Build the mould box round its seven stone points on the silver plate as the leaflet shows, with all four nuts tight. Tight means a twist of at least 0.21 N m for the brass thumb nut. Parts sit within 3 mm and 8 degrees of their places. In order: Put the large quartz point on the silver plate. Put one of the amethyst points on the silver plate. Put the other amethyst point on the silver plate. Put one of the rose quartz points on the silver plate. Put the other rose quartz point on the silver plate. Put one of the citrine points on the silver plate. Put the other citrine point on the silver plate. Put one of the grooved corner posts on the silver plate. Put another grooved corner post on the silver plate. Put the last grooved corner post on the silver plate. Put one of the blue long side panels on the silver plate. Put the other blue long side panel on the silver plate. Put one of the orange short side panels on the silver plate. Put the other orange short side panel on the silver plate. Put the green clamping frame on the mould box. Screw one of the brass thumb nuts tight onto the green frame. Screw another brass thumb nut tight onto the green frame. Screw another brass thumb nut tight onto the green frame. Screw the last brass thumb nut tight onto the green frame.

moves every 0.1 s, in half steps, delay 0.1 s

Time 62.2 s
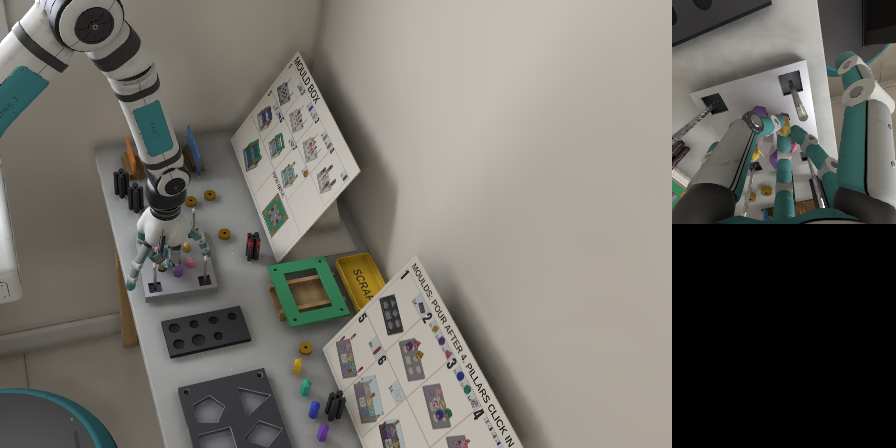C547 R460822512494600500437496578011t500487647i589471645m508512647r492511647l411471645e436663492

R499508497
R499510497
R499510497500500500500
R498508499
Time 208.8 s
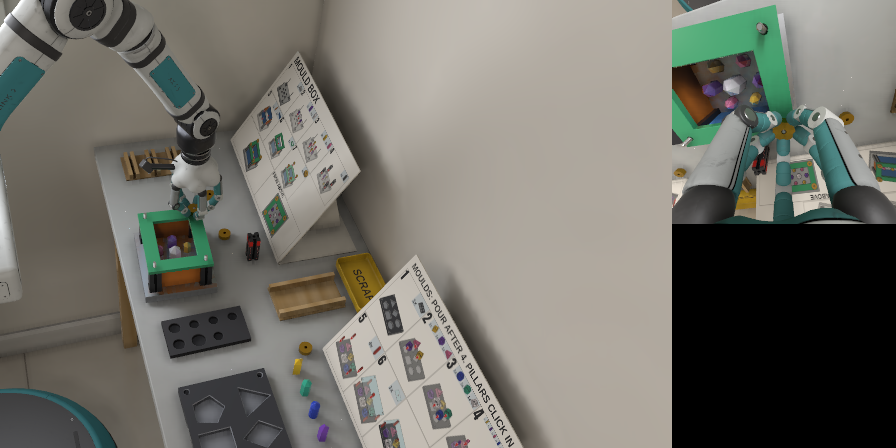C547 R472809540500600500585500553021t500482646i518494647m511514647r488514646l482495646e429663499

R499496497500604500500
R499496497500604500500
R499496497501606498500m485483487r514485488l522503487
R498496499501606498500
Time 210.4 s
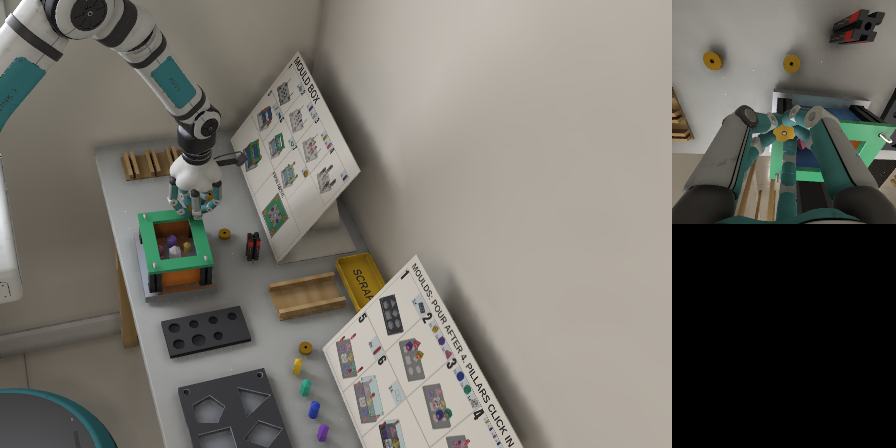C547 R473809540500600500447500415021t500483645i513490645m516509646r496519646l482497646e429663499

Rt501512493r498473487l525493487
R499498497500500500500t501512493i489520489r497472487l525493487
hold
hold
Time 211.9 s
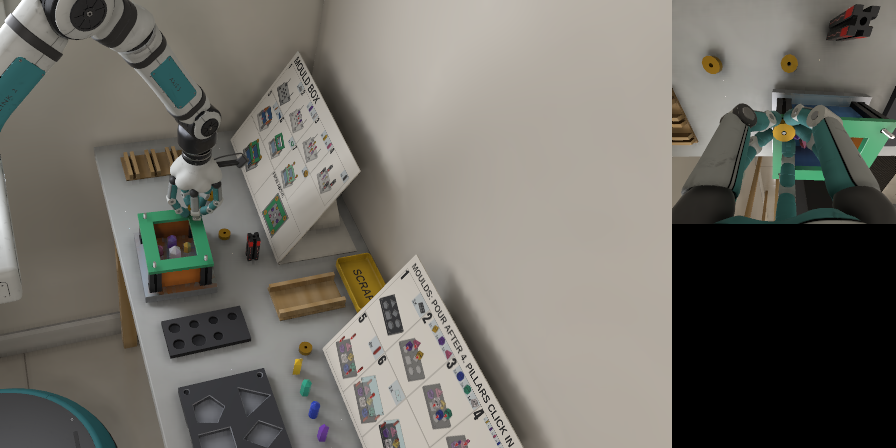C547 R473809540500600500445500416029t500479646i518492646m517513647r491521647l478493647e429663499

Rt500496501i507500501m499508500r495501500l497499500
Ri502500501m498504501r498499501l499500500
Rm498501501
R499486497
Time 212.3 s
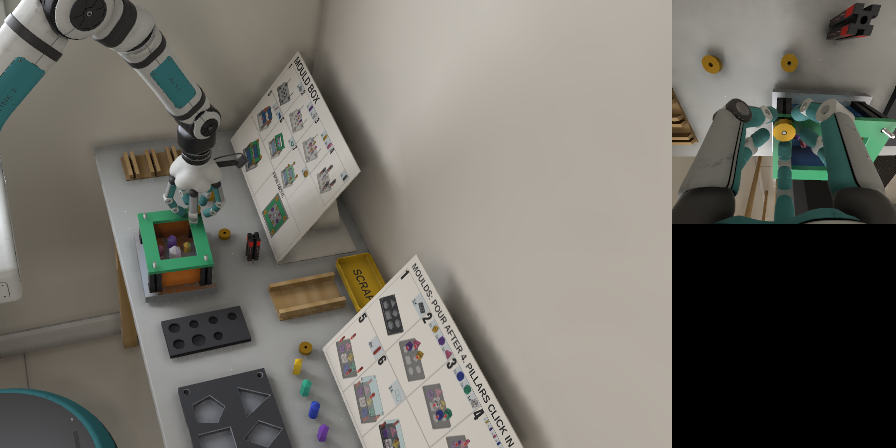C547 R473809540500600500445500416039t500474646i527492646m517522646r485523646l474492647e429663499

R496462498500498500500
R497454505500480500500
R501466514500450500500
R504484523500428500500
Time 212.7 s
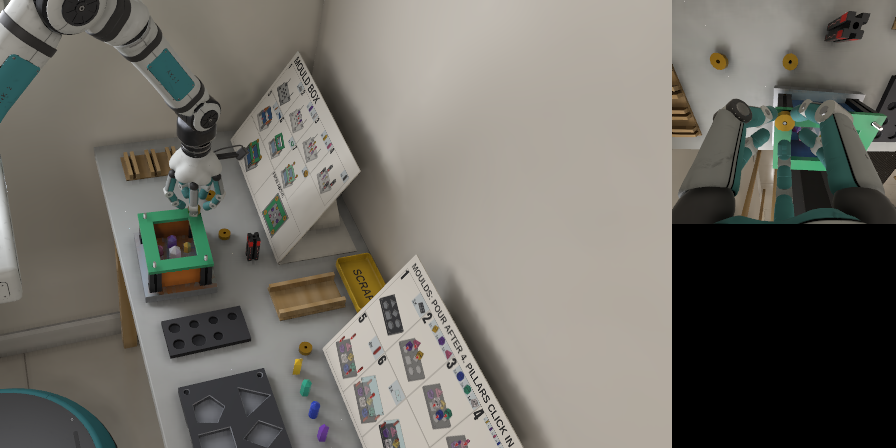C547 R472802541500600500455500411038t500473647i526492646m517522647r485522647l474492646e426659497

R504496525500420500500
R503502524500416500500
R503504524502414501500
R503502527502414501500
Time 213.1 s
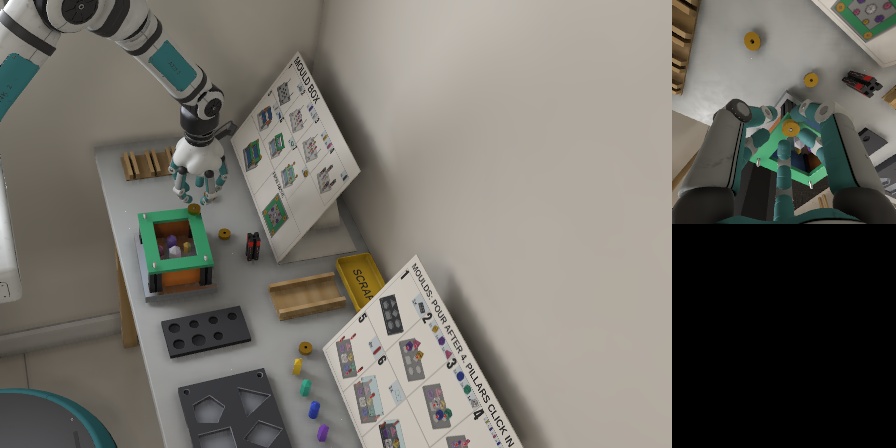C547 R473801546500600499506499400038t500473647i526492646m516522647r485522647l474492646e426661499

R503502527500416500500
R504504525500416500500
R504504525500416500500
R504506525502414501500
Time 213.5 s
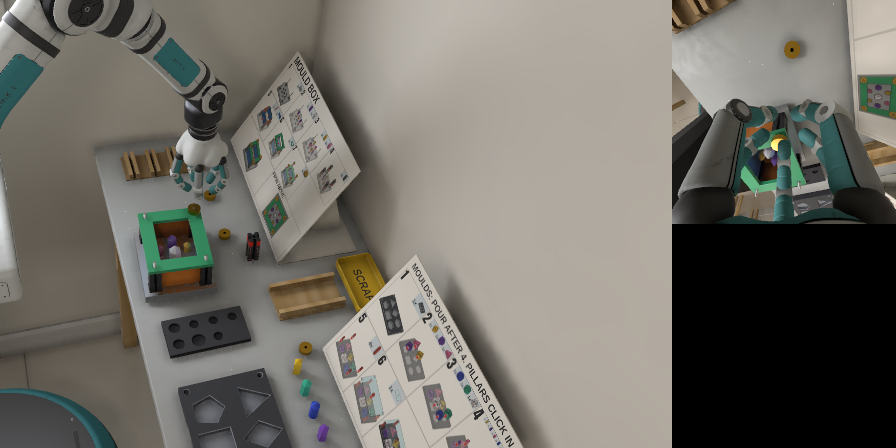C547 R475802553500600500565500424038t500473647i526492646m516522647r485522647l474492646e427664503

R503508527502414501500
R502514526500416500500
R503520524500416500500
R504522525502416501500
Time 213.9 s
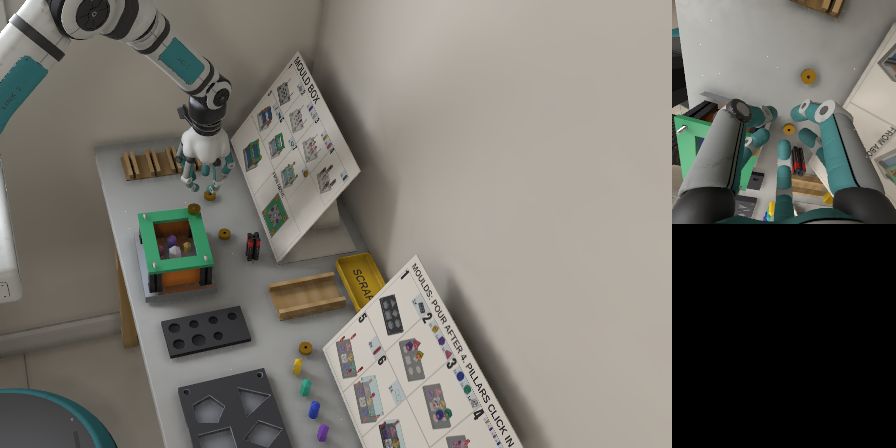C547 R475805559500600499598500478038t500473647i526492646m516522647r485522647l474492646e428668506

R504522525503414499500
R503522527501414498500
R503524527500416500500
R503524527500416500500
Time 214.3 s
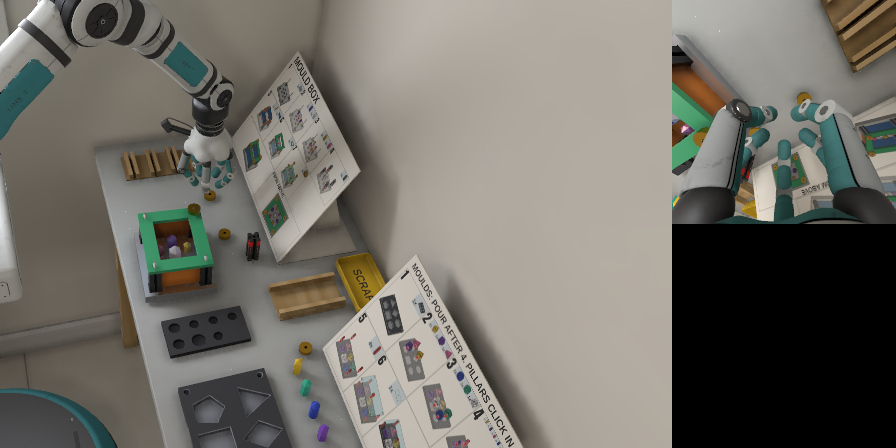C547 R477811566500600500588500548038t500473647i526492646m516522647r484522647l474492646e431676512

R503524524500414500500
R503522524503418499500
R504520523503422499500
R502522517500438500500
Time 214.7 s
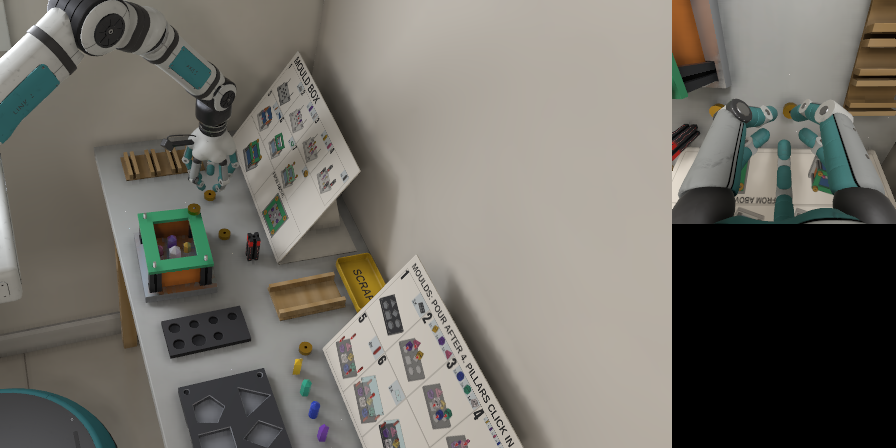C547 R478817572500600500543500590038t500473647i526492646m516522647r484522647l474492646e432683516

R500528509500464500500
R501524503501486498500
R501512498501496498500
R499500497
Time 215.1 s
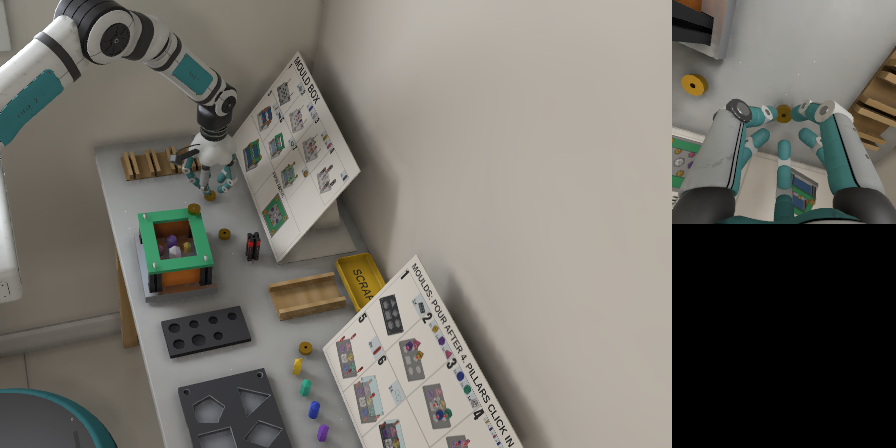C547 R478822574500600500520500598038t500473647i526492646m516522647r484522647l474492646e433687518

hold
hold
R497512496500494500500
R497528494500490500500
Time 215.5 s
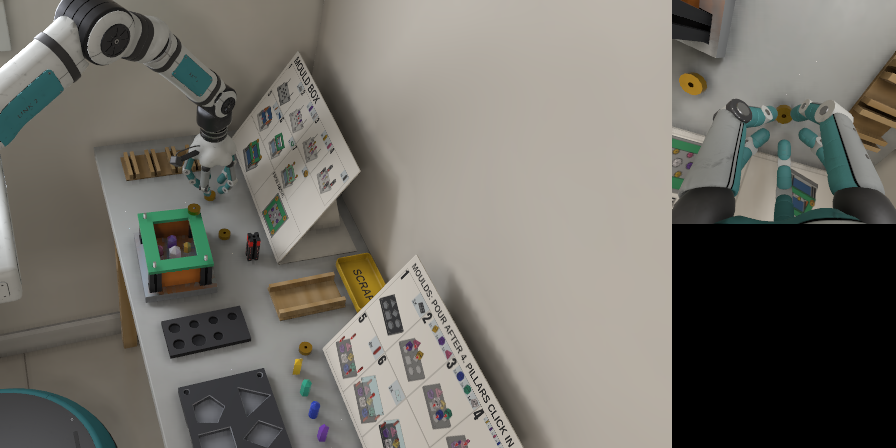C547 R478822574500600500519500598038t500473647i526492646m516522647r484522647l474492646e433687518

R498536495502492501500
R499532497
R497520496500500500500
hold
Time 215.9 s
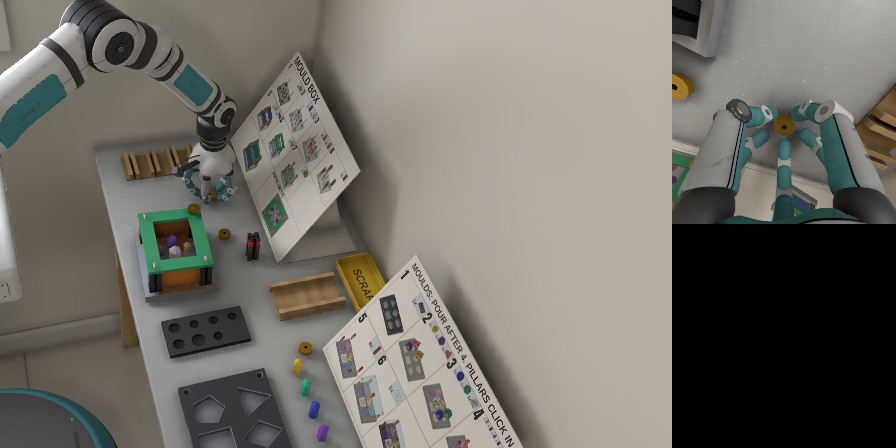C547 R478829573500600500514500599038t500473647i526492646m516522647r485522647l474492646e434692519

R498498499
hold
Rt500502500i499500500m499499500r501498499l501500500
Rt500505500i496501500m497496500r503495499l505501500
Rt500505500r503495500
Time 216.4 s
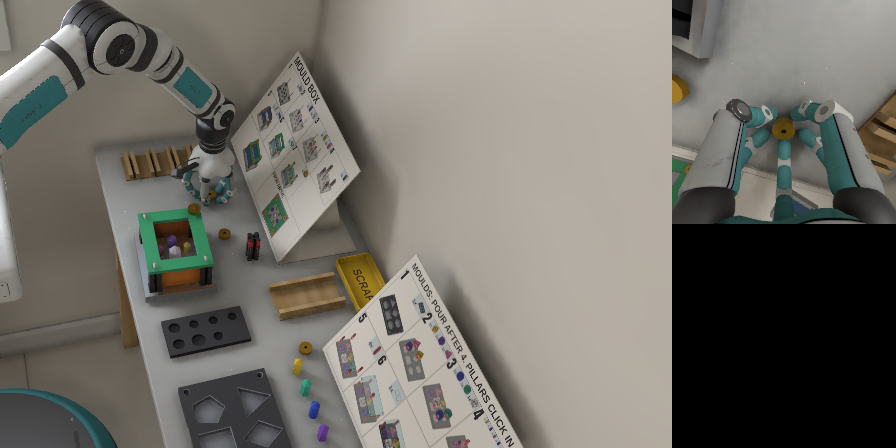C547 R478830574500600500514500599038t500474647i525492646m516522647r485522647l474492646e434693519

Rt500505500i496501500m497496500
Rt500505500i496502500m496496500r503496500l505502500
Rt500505500i496502500m497496500r503496500l505502500
Rt500501500i496502500m497496500r502497500l505502500
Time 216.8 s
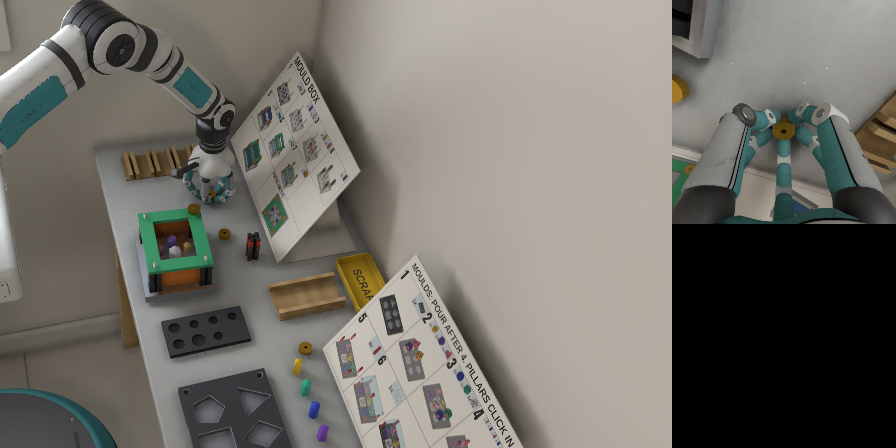C547 R478830573500600500514500599026t500480647i521493647m512517647r488517647l480493647e434693519

R499498497i499500500r500499499l505502500
Rt500506497i495501497m496495497r504494496l505502497
Rt500510495i489503494m493490493r508489493l511503493
Rt500513493i484505491m490487490r511485490l515505490
Rt500512494i485505492r510486491
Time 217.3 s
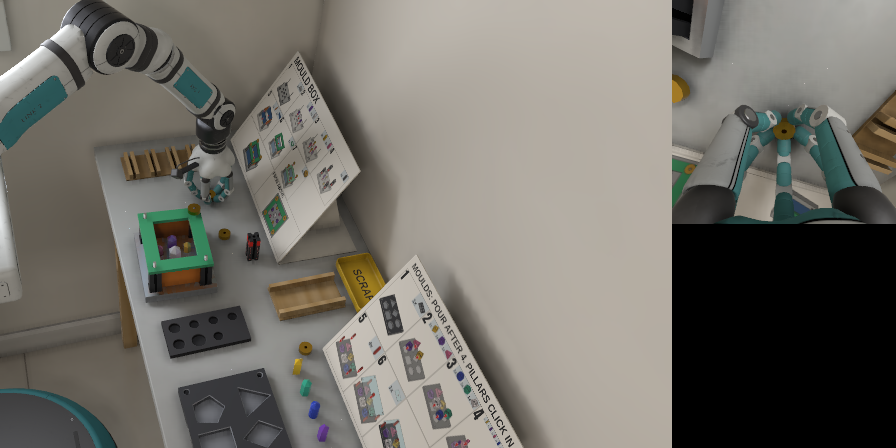C547 R478830573500600500514500599022t500481647i519494646m511515647r489516647l482494646e434693519

Rl514504492
Ri487506493
R499494497
R500476496500498500500
R504458489500492500500
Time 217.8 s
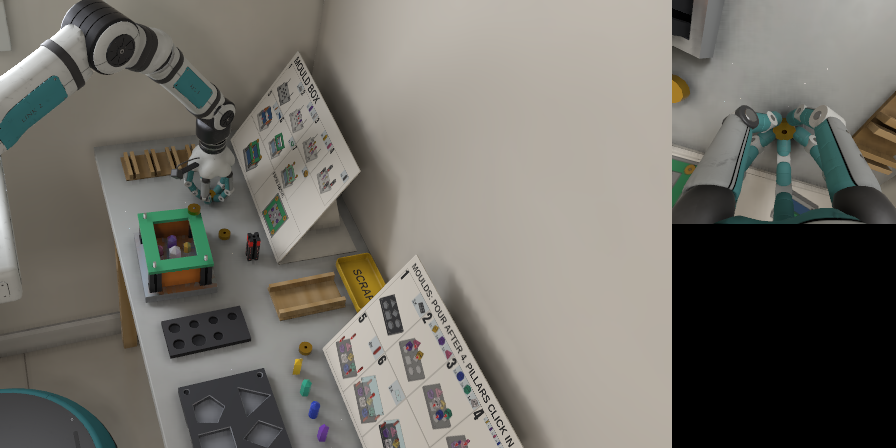C547 R478830573500600500514500599022t500482647i518494646m511515646r489515647l483495646e434693519

R519454465500472500500
R537458441500452500500
R549462424500438500500l514502492
R550464418500432500500
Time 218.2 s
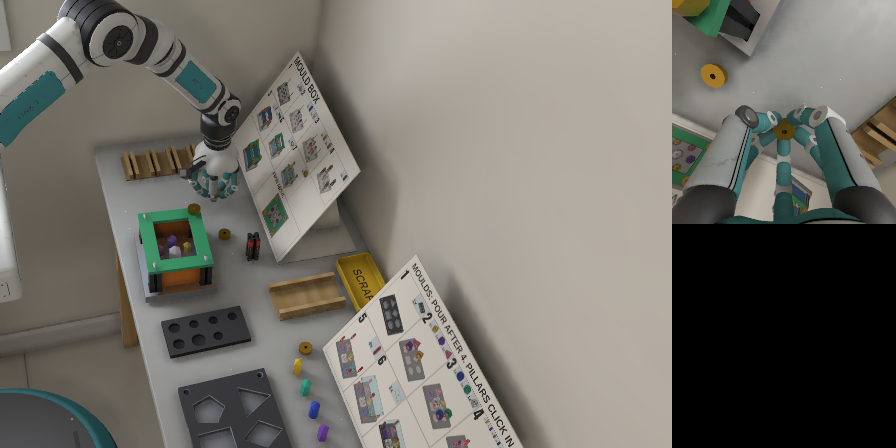C547 R484821565500600500488500599022t500482646i518494646m511515646r489515647l483495646e436683511

R548466417500430500500
R544466415500430500500
R529464409500428500500r511488492
R511462406498426499500
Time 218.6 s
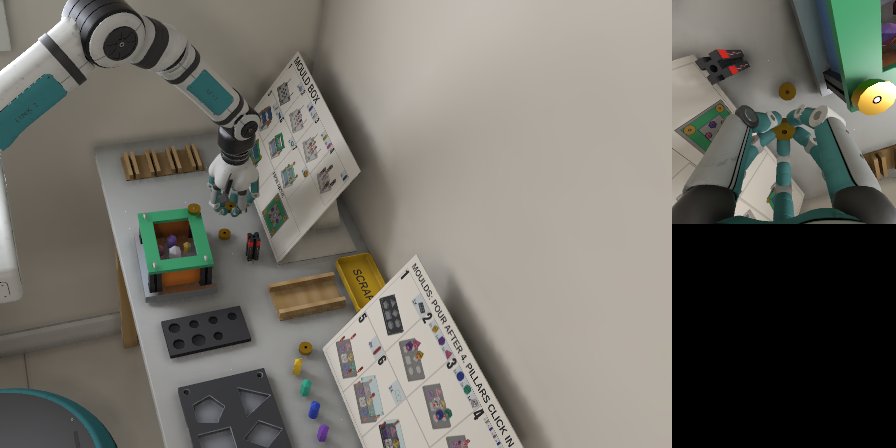C547 R493815549500600500446500584022t500482647i518494646m511515646r488515647l483494646e440677503

R490462406498426499500
R476464407498426499500
R466464408500428500500
R462466411499432502500
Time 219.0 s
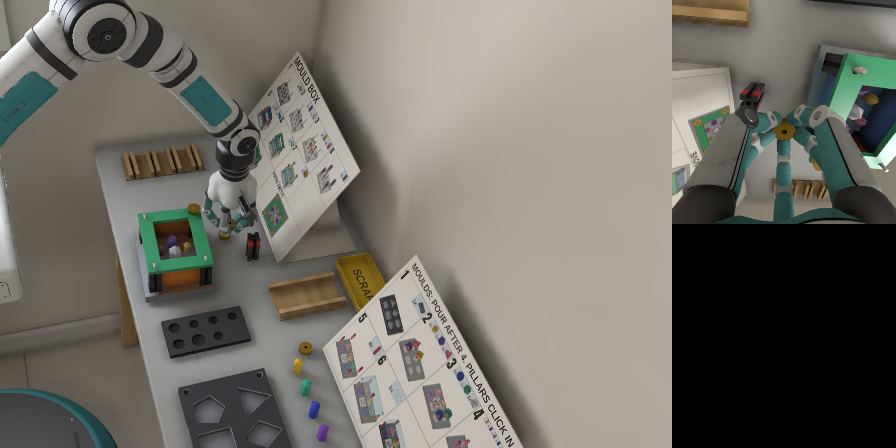C547 R491806526500600500407500536022t500482647i518494646m511515646r489515647l483494646e436662489

R464468416499436502500
R468474425498442499500
R478494449498462499500
R489514474500480500500
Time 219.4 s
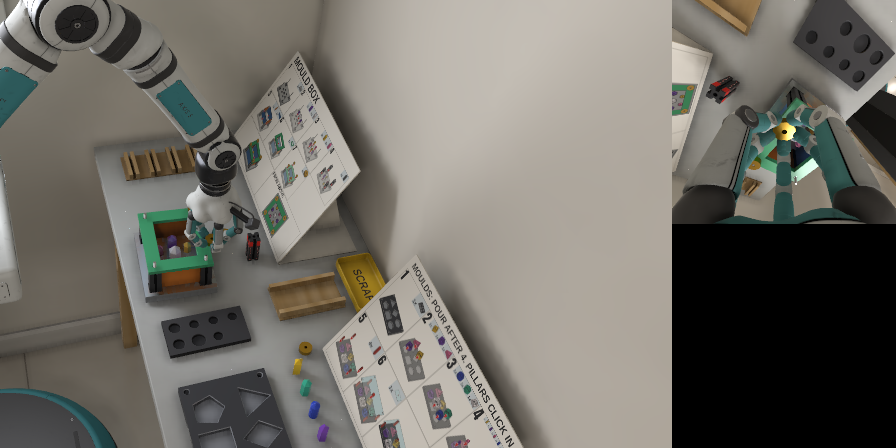C547 R484800511500600500400500495022t500482647i518494646m511515646r489515647l483494646e432655482

R496514491
R497504496
hold
hold
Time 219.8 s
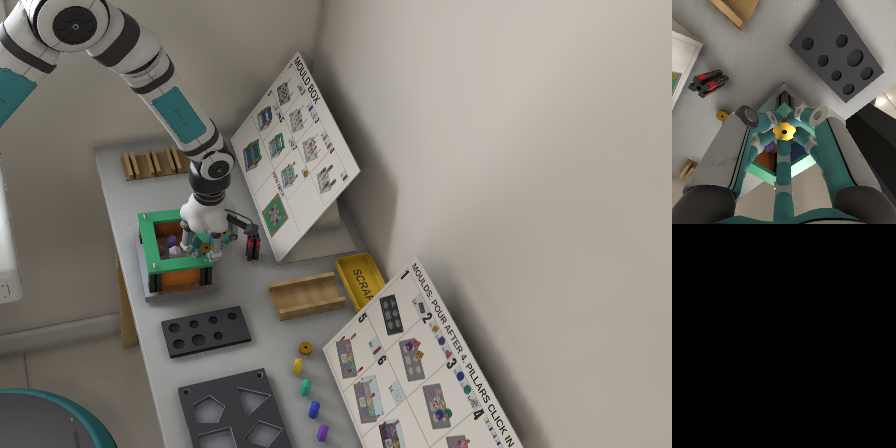C547 R483803508500600500401500487022t500482647i518494646m511515646r489515647l483494646e432655481

Ri487507493l514503493
R502502496
R502508496
R502510496
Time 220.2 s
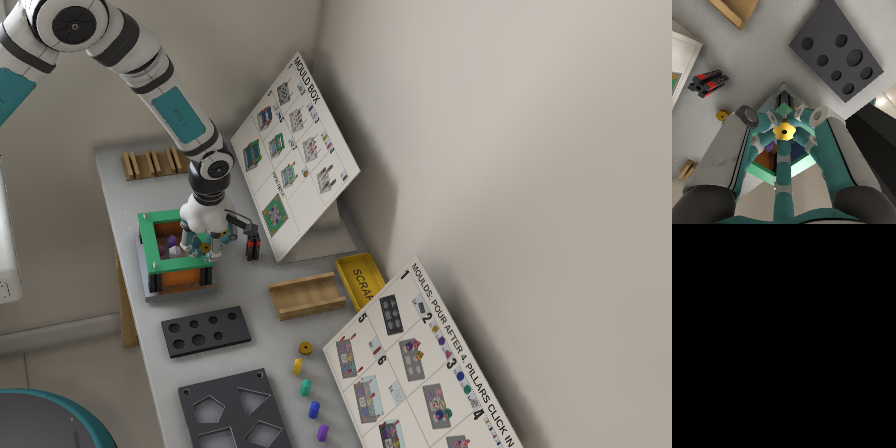C547 R483803508500600500401500487022t500482647i518494646m511515646r488515647l483494646e433655481

R499510497
R497510496
R497508496i487506492m491487492r512488491
R499508497
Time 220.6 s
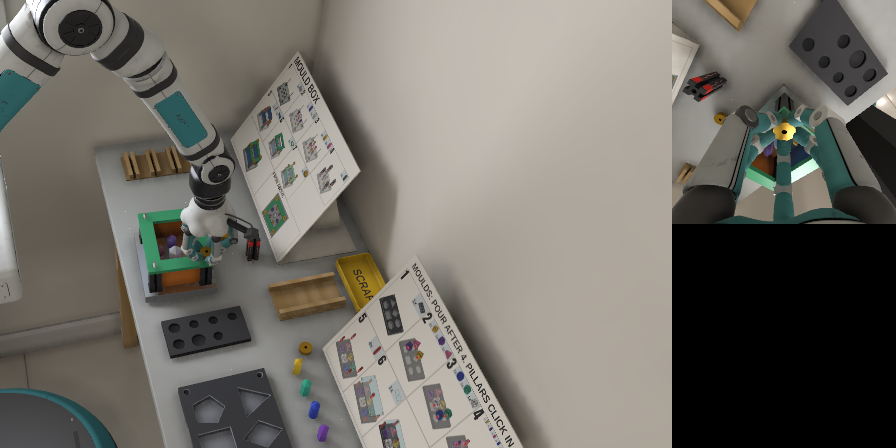C547 R483806507500600500401500487022t500482647i518494646m511515646r488515647l483494646e434657482

R500508500
R498506499
hold
hold
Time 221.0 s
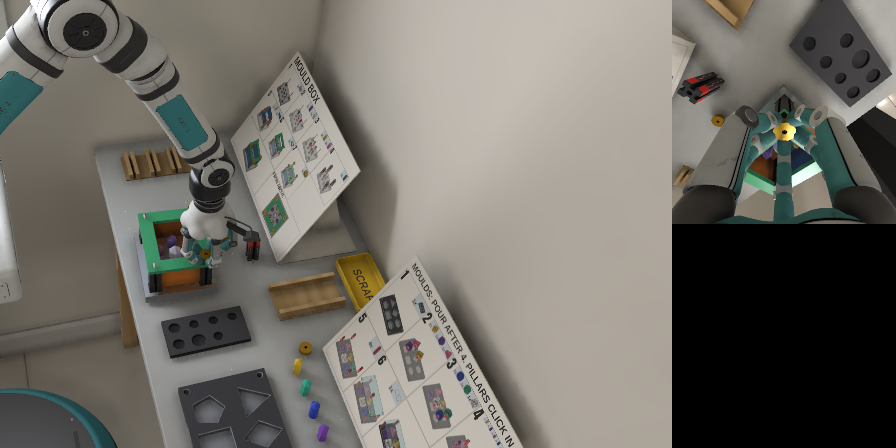C547 R483808508500600500401500487022t500482646i518494646m511515647r489516647l483495646e435658482

R499500497500542500500
R499498497500586500500t500510495r511489492l513501493
R499498497500602500500
R499498497500604500500i488507493m491488492
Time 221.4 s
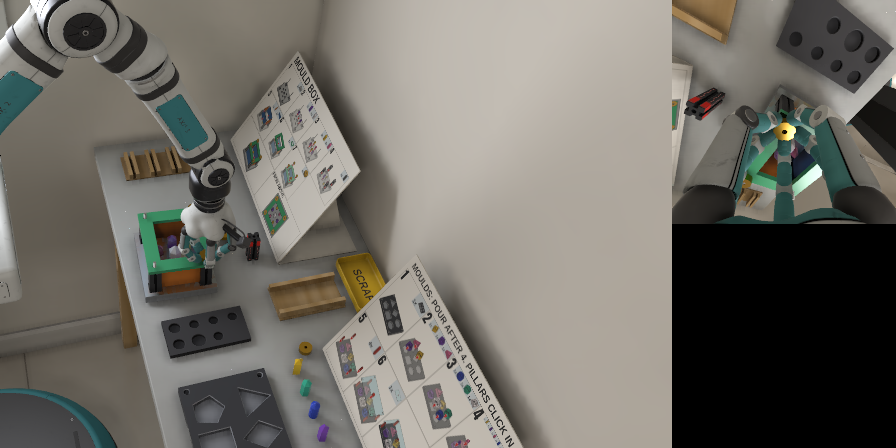C547 R483808508500600500402500518022t500482646i518494646m512515647r489516647l483495646e435658482

R499498497500604500500
R499498497500602500500
R499498497500602500500
R499498497500602500500
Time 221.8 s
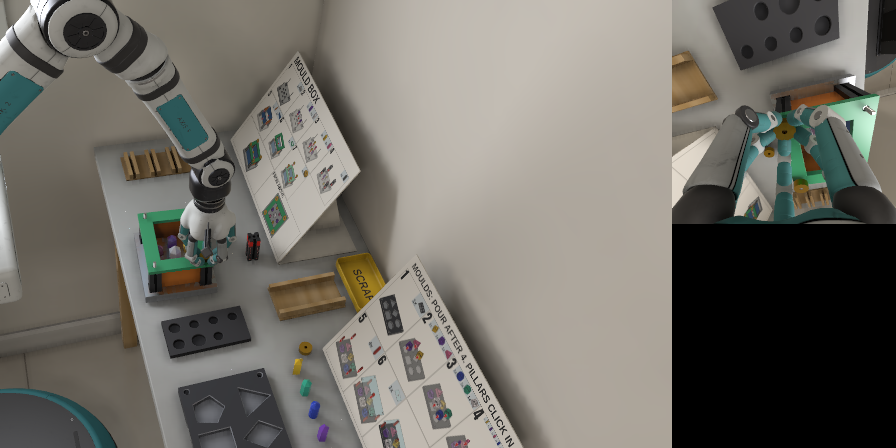C547 R483808507500600500450500587022t500482647i519494646m512515647r489516647l483495646e435658482

R499498497500604500500
R498498499500604500500
R498498499500602500500
R499498497500602500500
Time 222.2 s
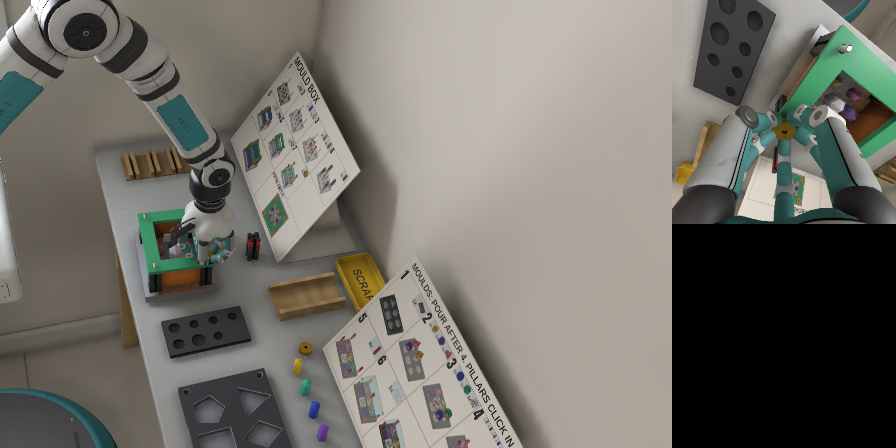C547 R483808507500600500526501597022t500482647i519494646m512515646r489516647l483495646e435658483

R499498497500604500500
R498498499501604498500
R498498499501602498500i488508493m490489492r510489493l513500494
R499498497500602500500
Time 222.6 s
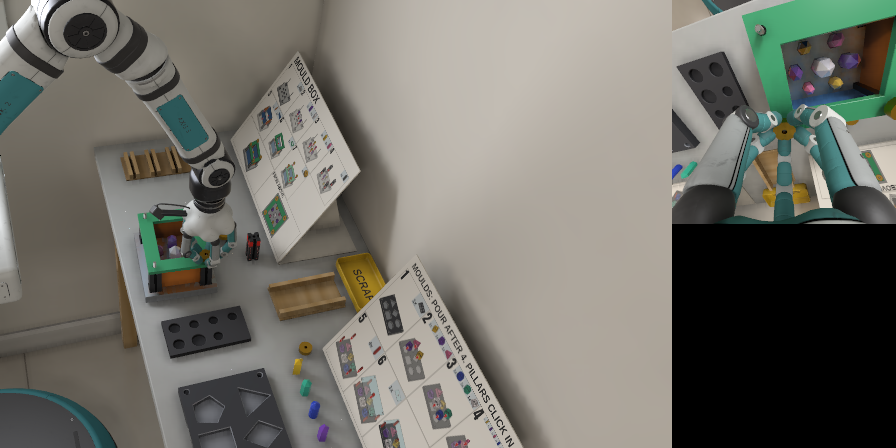C547 R483808507500600500581500559022t500482647i519494646m512515646r489516647l483495646e435658482

R499498497500604500500
R499496497500604500500
R499496497500602500500
R499498497501602498500
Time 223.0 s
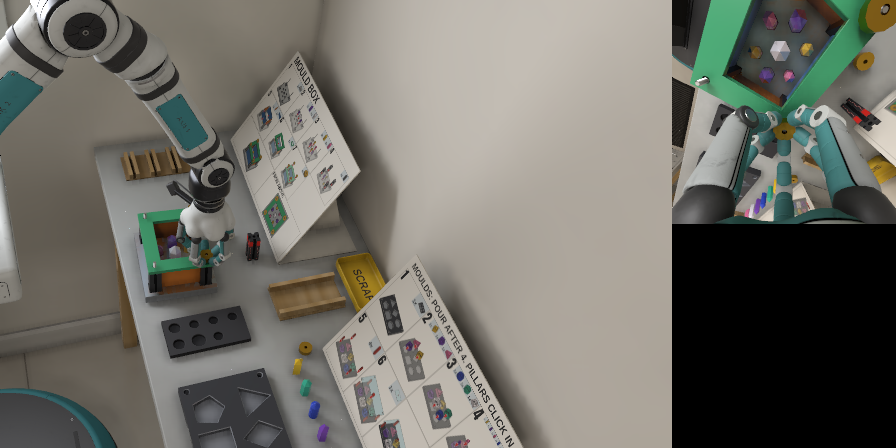C547 R483808507500600499599500486022t500482647i519495646m511515646r489516647l483494646e435658483

R499496497501604498500
R499496497502604501500
R499496497502602501500
R499496497500602500500
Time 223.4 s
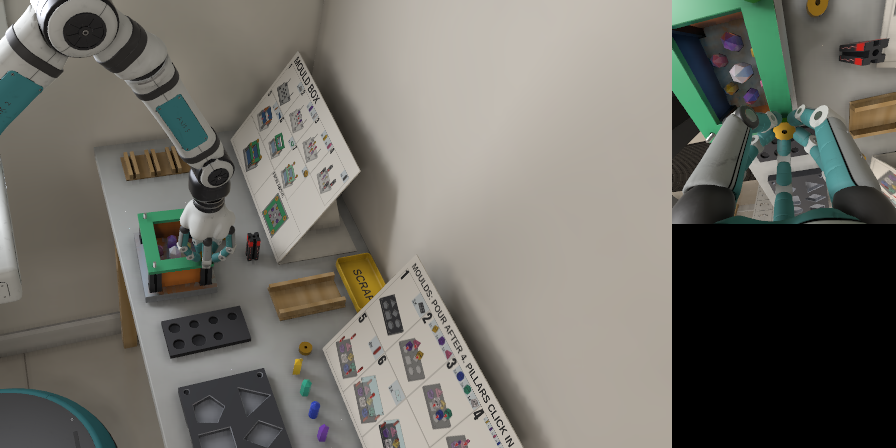C547 R483808507500600500561500420022t500482647i519495646m511515646r489516647l483494646e435658482

R499496497498604499500
R499496497500604500500
R499496497501602498500
R497496496500602500500i488507493r511489492l513502493
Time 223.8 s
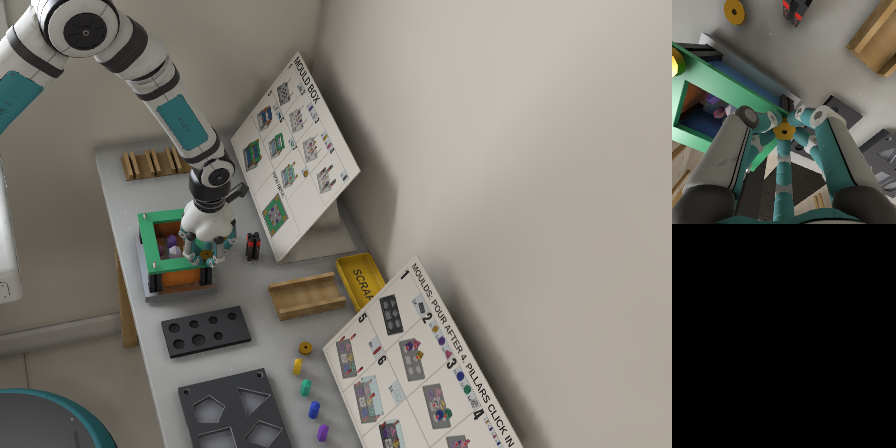C547 R483808508500600500487500401022t500482647i519495646m511515646r489516647l483494646e435658482

R497496496500602500500
R497496496500576500500
R497496496500536500500
hold
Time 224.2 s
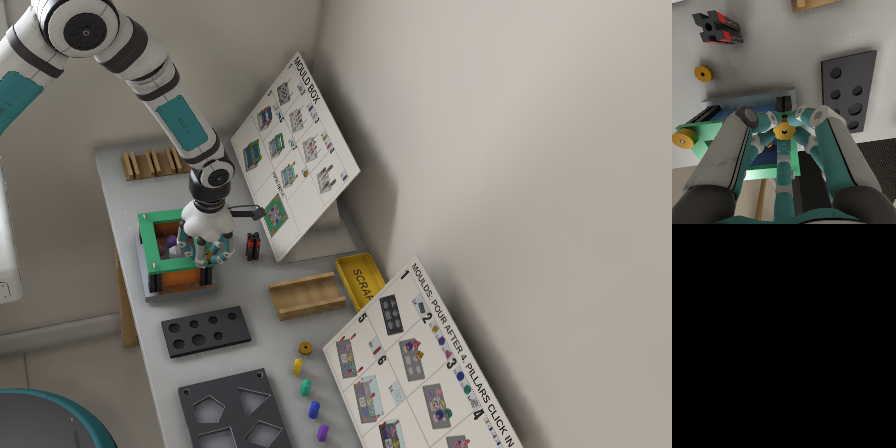C547 R483808508500600500427500432022t500482647i519494646m511515646r489515647l483494646e435658482

hold
R499498497
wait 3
R497496496t500508496i490505495m493490494r509491494l510502495
R497496496500496500500t500503499i496502498m497496498r503497498l504501498
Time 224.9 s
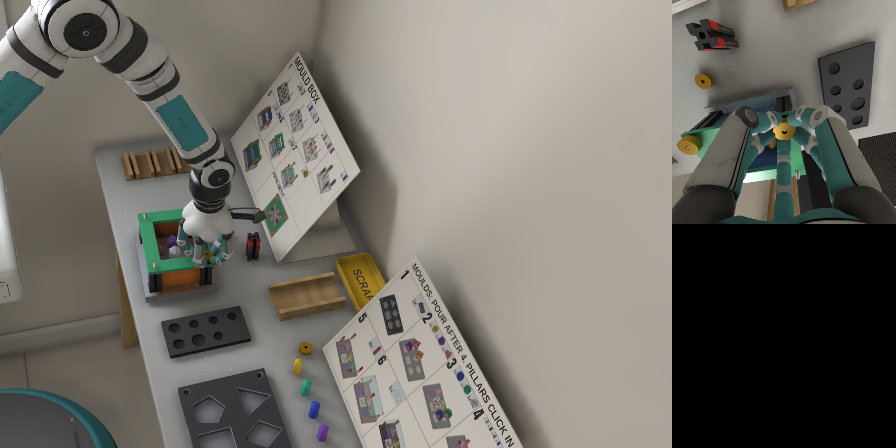C547 R483808508500600500424500435022t500482647i519495646m511515646r489515647l483494646e435658482

R497496496500488500500t500499500i501500500m500501500r500501500l499500500
R497496496500476500500r500501500
R497496496500444500500m501501500r500501500
R499498497500412500500t500500499i501500499l500500499
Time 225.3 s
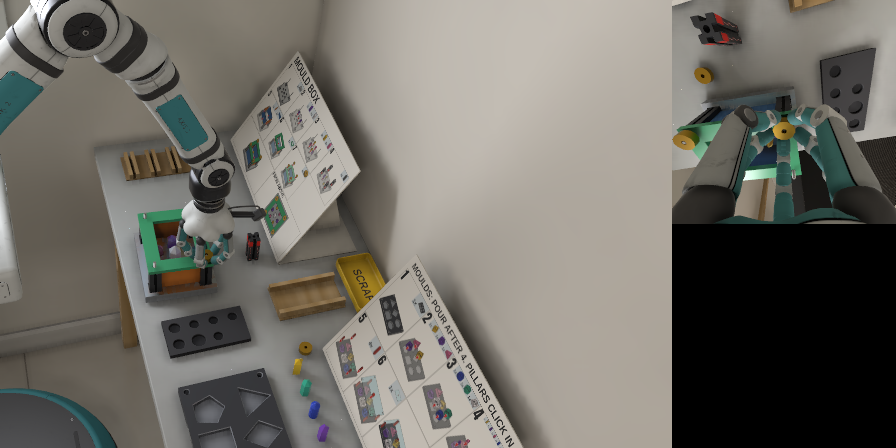C547 R483807507500600500431500428025t500480647i520494647m511517647r487517647l481494647e435658482

R499498497500400500500t500498499i502499499m502502499r499502499l498499499
R499498497500398500500t500495499i505498500m503504499r497504499l494498499
R499498497500396500500i504498501m503504500l494499500
R499498497500396500500i502499501m502502500l496499500
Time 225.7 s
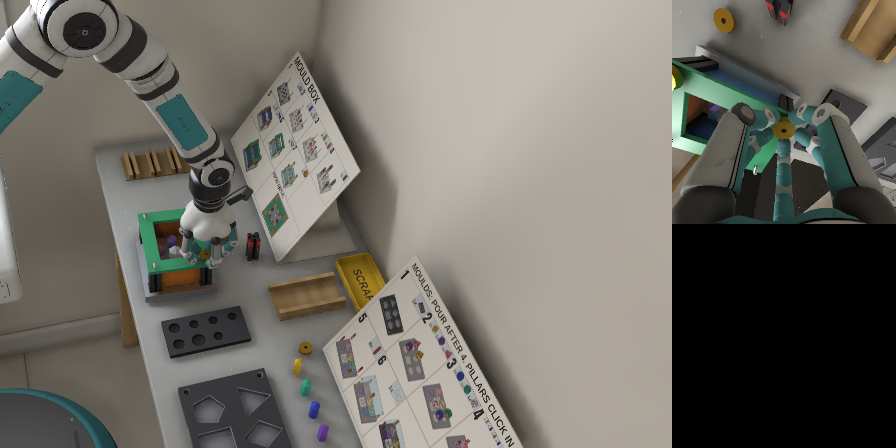C547 R483807507500600500504500400031t500476646i523493646m513519646r486519646l478492646e435658482

R499498497502396501500t500499500
R499498497502398501500
R499498497500398500500
R498498499500396500500
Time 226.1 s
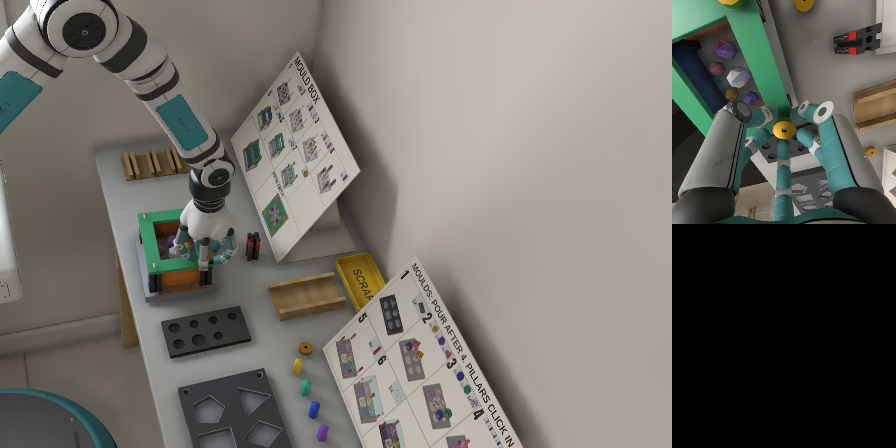C547 R483807507500600500573500431035t500474646i524492647m515520646r485521646l475492646e435658482

R498498499500396500500
R499500497500396500500
R499500497502396501500
R499498497502398501500
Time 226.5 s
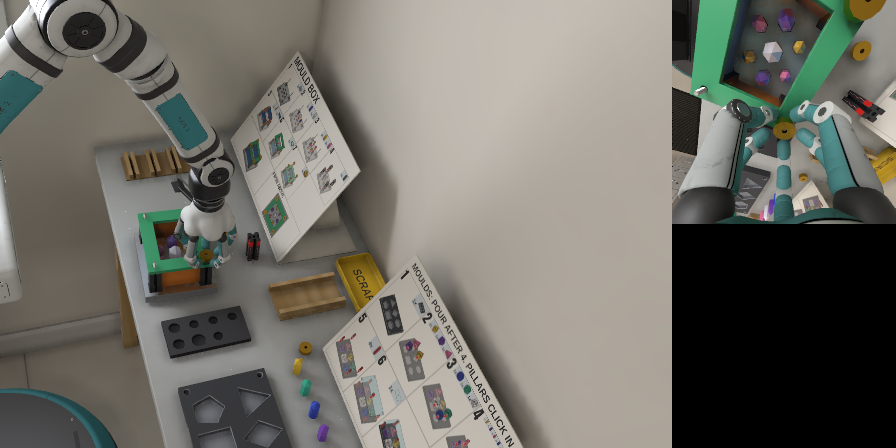C547 R483807507500600499600500493036t500474646i524492647m515520646r485521646l475492646e435658482

R499498497500398500500
R499498497500396500500
R499498497500396500500
R499498497500398500500
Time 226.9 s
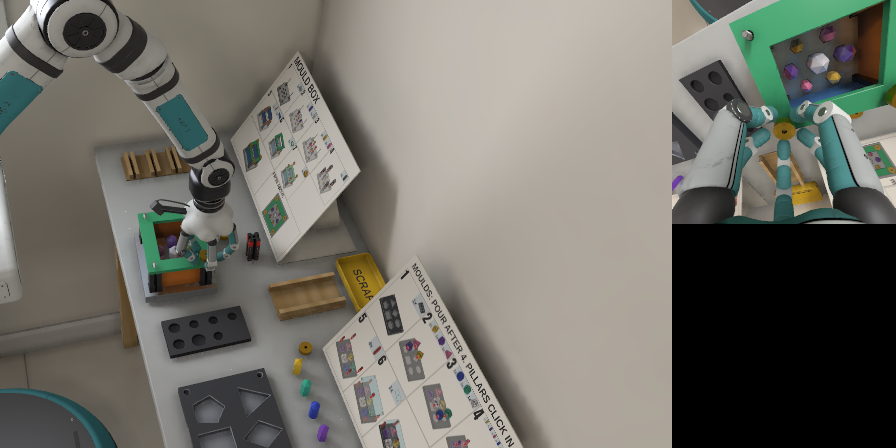C547 R483807507500600500569500572036t500474646i524492647m515520646r485521646l475492646e435658482

R499498497500398500500
R498498499500396500500
R498498499500396500500
R499498497500396500500
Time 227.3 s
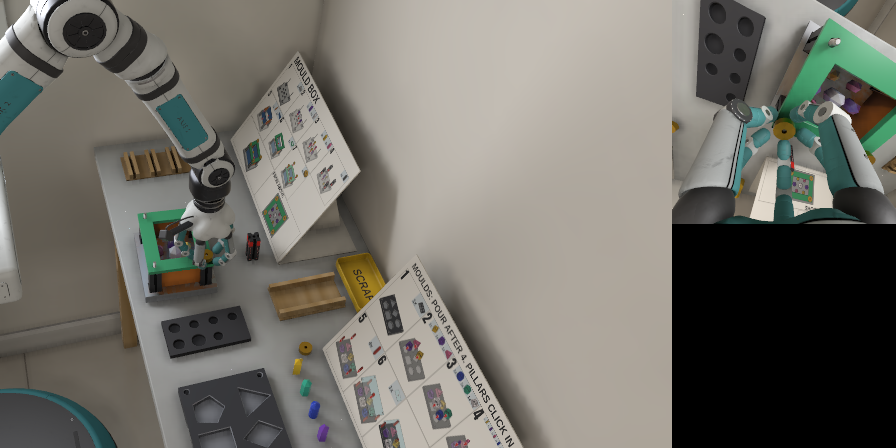C547 R483807507500600500508501600036t500474646i524492647m515520646r485521646l475492646e435658482

R499498497502396501500
R499498497502398501500
R499498497501398498500
R499498497501396498500
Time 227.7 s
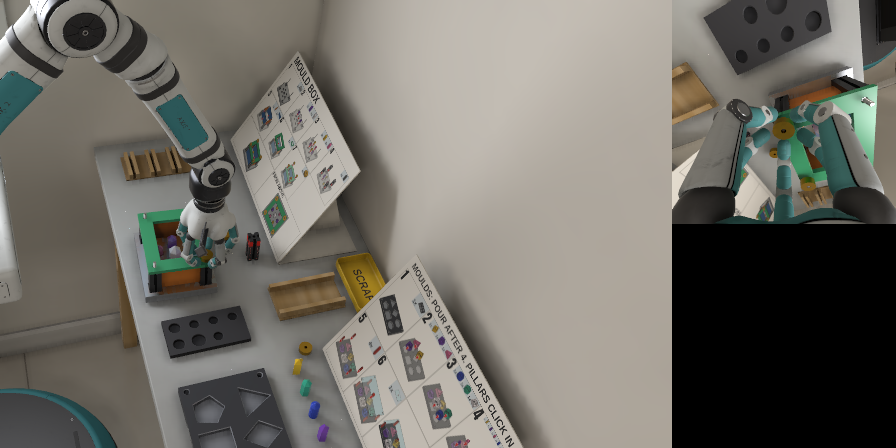C547 R483807507500600500429500570036t500474646i524492647m515520646r485521646l475492646e435658482

R499498497500396500500
R499498497500398500500
R499498497500398500500
R499498497500424500500
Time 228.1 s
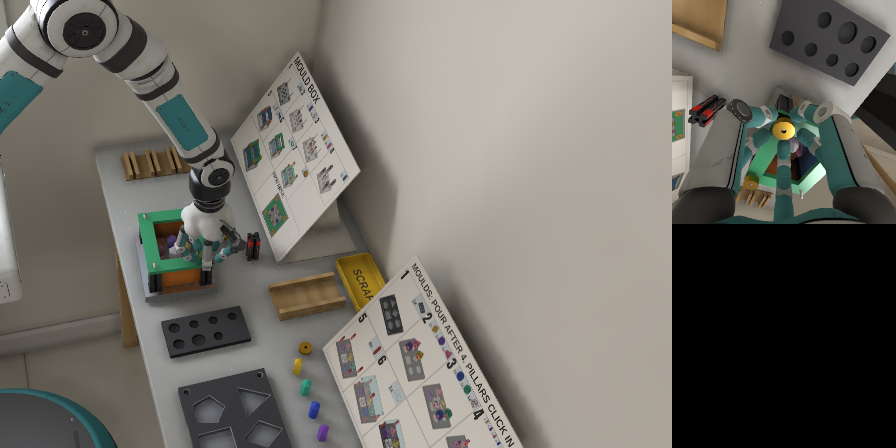C547 R483807507500600500400500509036t500474646i524492647m515520646r485521646l475492646e435658482

R499498497500466500500
R498498499500492500500
hold
Rl499500500
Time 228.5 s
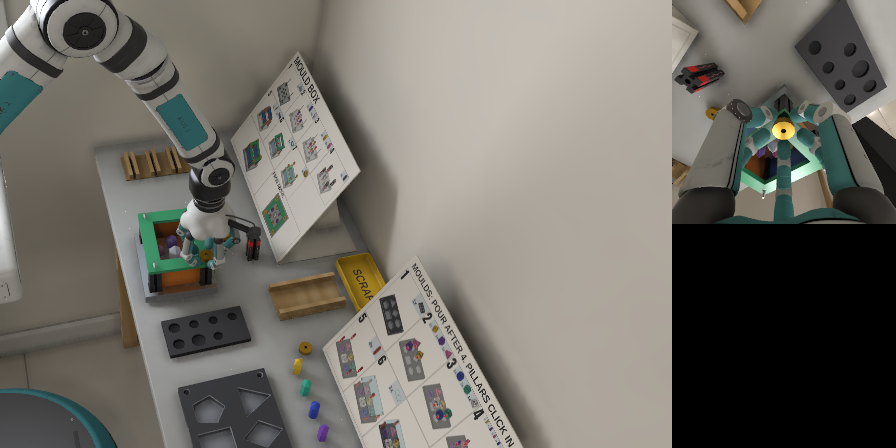C547 R483807508500600499403500475036t500474646i524492647m515520646r485521646l475492646e435658483

Rt500504500i496501500m498498500r502497500l502501500
Rt500505500i495501500m498497500r503496500l503501500
R497500496500502500500l503501501
R497500496500504500500t500505500i495502500m498497500r503496500l504501500
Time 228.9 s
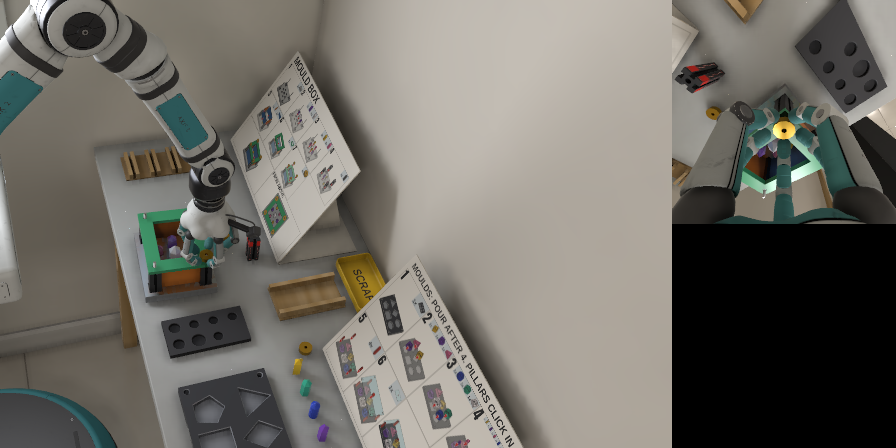C547 R483807508500600499403500475030t500478646i521493647m513519646r486518647l477492646e435658483

R499498497501516498500t500501500i495502500m498497500r503496500l504501500
R499498497501532498500t500499500i499500500m498497500r503496500l505502500
R499498497502558501500m497496500r500500499
R499500497502586501500m497496500l502501500
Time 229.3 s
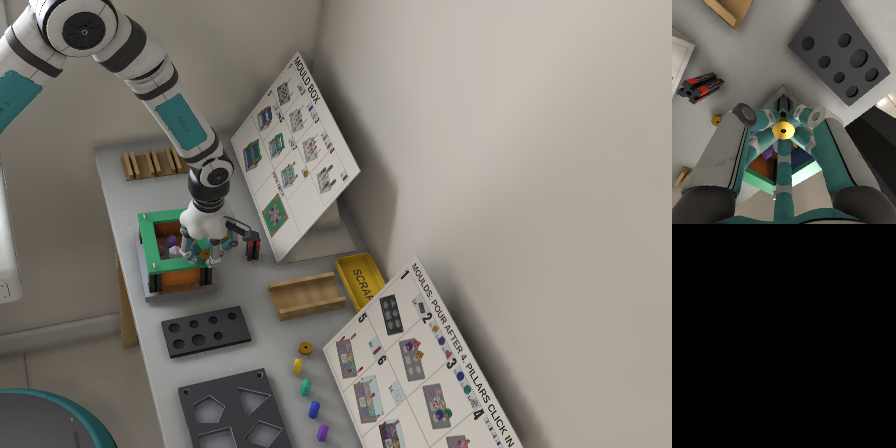C547 R483807507500600500400500493025t500478647i519493648m512516647r489517648l480494647e435658482

R499500497500602500500t500503499i495503498m498498499r502495498l503501498
R499498497500606500500t500507498i490505496m495494496r506490496l508502496
R501498498500608500500t500510496i486506493m493490493r509486493l513503493
R501500498500608500500t500509495i485506491m492489492r510486491l515504492
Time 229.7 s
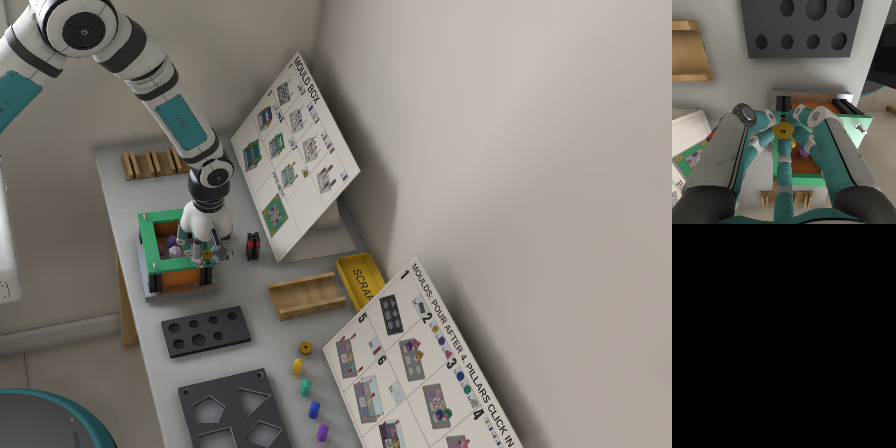C547 R482807507500600500423500564023t500480646i518493647m511514647r489516647l481495647e435658482

R499498497500606500500
R499498497500606500500
R499498497500608500500i486507492m492490493r509486492l514503493
R499498497500608500500
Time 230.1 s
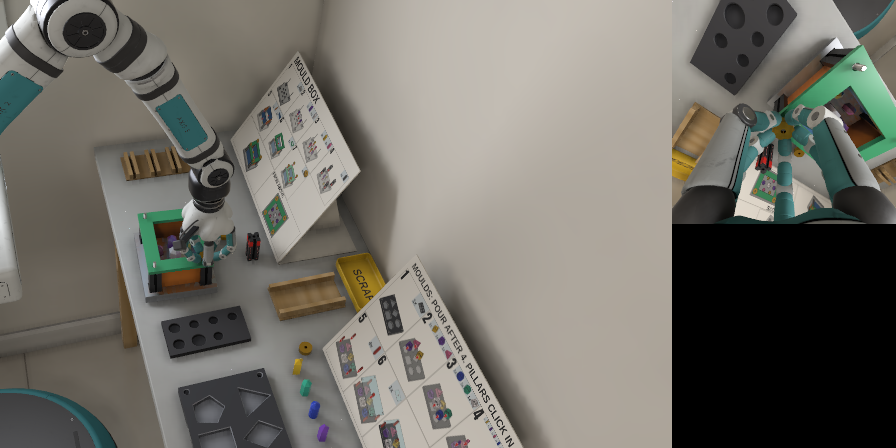C547 R483808508500600500492500600022t500481646i517492647m511514646r490516647l481495646e435658482

R500498496500606500500
R500498496500606500500
R499498497500606500500
R497498496500606500500
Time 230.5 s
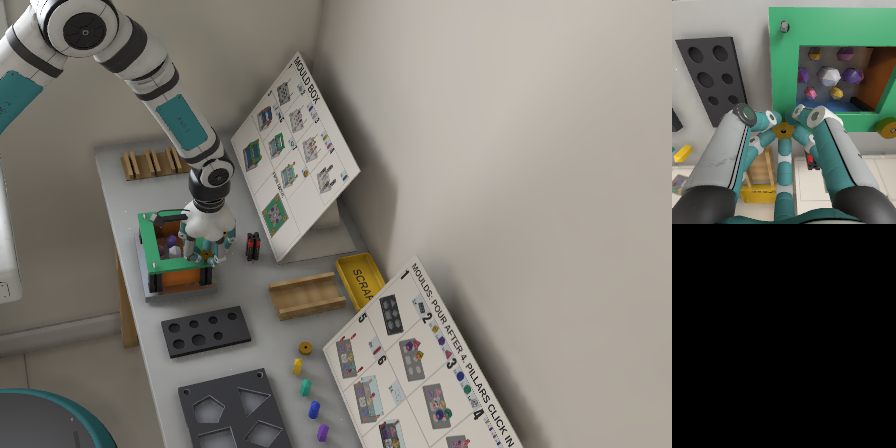C547 R483808508500600500567500575022t500481645i517492647m511514646r490516647l482495646e435658482

R497498496500608500500t500507497i486508492m491491493l513502493
R497498496500608500500
R497498496500606500500
R497498496502606501500
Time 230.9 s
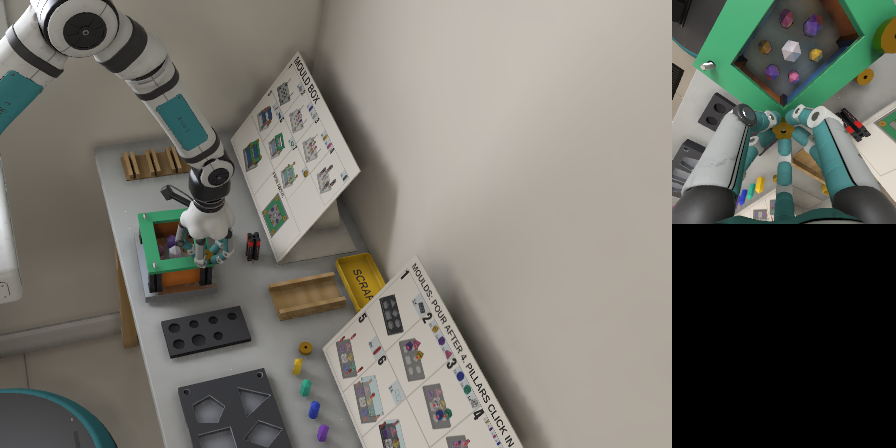C547 R483808508500600500600500504022t500481646i517493647m511514646r490516647l482495646e435658483

R497498496502608501500
R497498496500608500500
R497498496500606500500
R497498496500606500500
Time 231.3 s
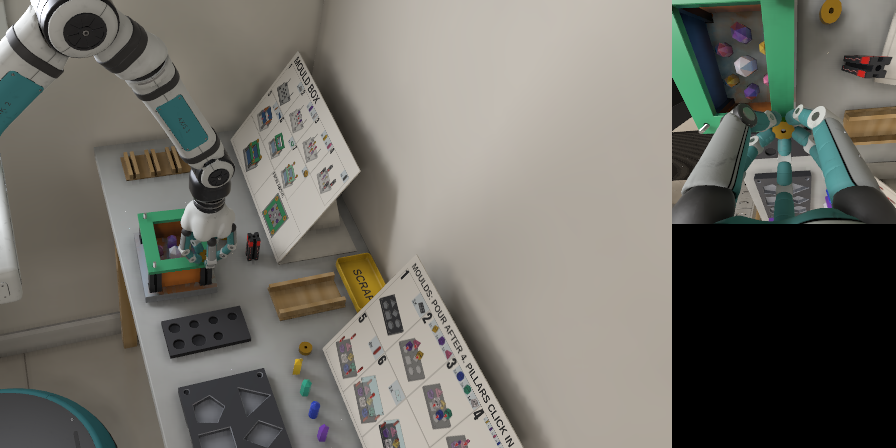C547 R483808507500600500565500424022t500481646i517493647m511514646r489516647l482495646e435658482

R497498496500606500500r509485490
R496498498500606500500
R496498498500608500500
R496498498500608500500
